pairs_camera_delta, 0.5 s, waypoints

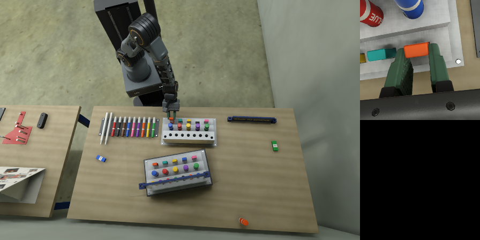R -50 -21 1096, 1 86 51, -100 -3 8, 23. Base. Camera 1934, -6 -37 -92

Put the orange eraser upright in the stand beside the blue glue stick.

position x=+1 y=+8 z=+15 rotation rx=+3.0 ry=-0.2 rz=-0.2 grip=-23 | base forward=+0 left=+0 turn_left=+0.0
